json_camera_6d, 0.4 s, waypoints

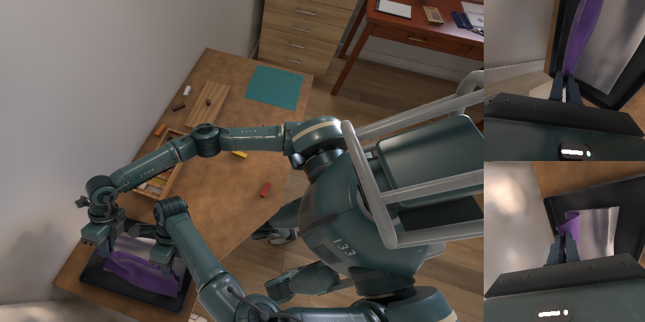R -385 257 656, -19 89 43, 17 -40 90, 8. L -207 303 636, -18 88 43, 18 -40 90, 8. Base. Camera 808, 5 -48 -88
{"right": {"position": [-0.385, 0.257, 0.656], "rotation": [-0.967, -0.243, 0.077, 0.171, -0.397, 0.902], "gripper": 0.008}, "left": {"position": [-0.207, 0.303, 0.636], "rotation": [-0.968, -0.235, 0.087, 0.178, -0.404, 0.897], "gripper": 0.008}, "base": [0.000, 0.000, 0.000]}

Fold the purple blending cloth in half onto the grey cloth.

{"right": {"position": [-0.380, 0.249, 0.684], "rotation": [-0.967, -0.240, 0.084, 0.184, -0.431, 0.883], "gripper": 0.005}, "left": {"position": [-0.202, 0.294, 0.664], "rotation": [-0.968, -0.236, 0.087, 0.184, -0.430, 0.884], "gripper": 0.000}, "base": [0.000, 0.000, 0.000]}
